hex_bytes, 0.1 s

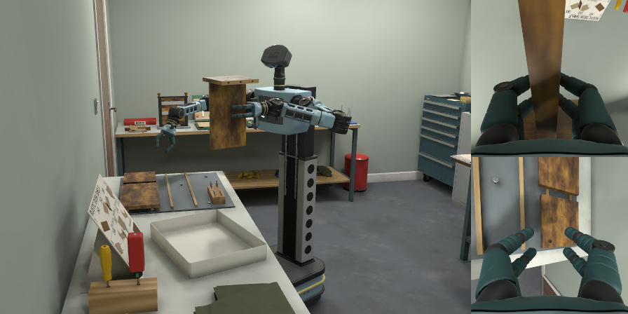R -405 578 2513, -32 80 -51, -88 -45 -16, 45, tips 19 -31 131, 19 30 131, -19 31 131, -19 -30 131. L -13 300 2013, -87 0 -49, 49 0 -87, 8, tips 19 9 130, 19 -16 130, -19 -16 130, -19 9 131. Base. Camera 759, 0 24 97, 100 0 0

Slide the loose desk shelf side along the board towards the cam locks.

7D77C37C87E97E9827993800800800800800800800800800800800800800800800800800800FFF80080080080080080080080080080080080080F7A0832
